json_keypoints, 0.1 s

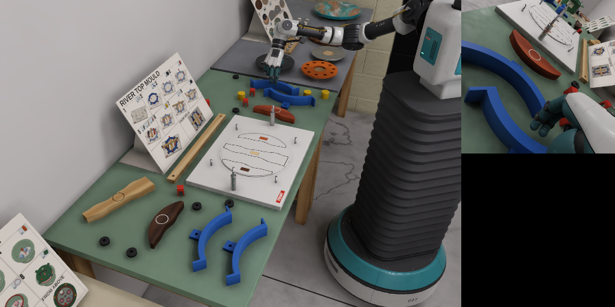R 458 -484 51, 0 0 -100, 57 82 1, 34, tips 15 22 124, 23 71 125, 6 71 125, -10 40 66, -22 39 59. Base. Camera 1034 1166 970, -17 -77 -61, -98 22 -1
{"arm": {"points": [457.2, -484.3, 170.8, 442.4, -505.8, 50.6, 473.2, -461.9, 51.0], "thumb": [15.0, 22.2, 124.4], "index": [23.5, 70.9, 125.5], "middle": [5.8, 70.6, 125.3], "ring": [-9.7, 40.0, 66.1], "little": [-21.6, 39.3, 59.5]}, "base": [0.0, 0.0, 0.000]}

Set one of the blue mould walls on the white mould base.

{"arm": {"points": [456.4, -484.2, 164.6, 441.6, -505.6, 44.5, 472.2, -461.9, 44.8], "thumb": [15.2, 22.6, 124.4], "index": [23.5, 70.1, 125.7], "middle": [5.8, 70.8, 125.4], "ring": [-9.8, 40.0, 65.4], "little": [-21.4, 39.4, 59.5]}, "base": [0.0, 0.0, 0.001]}
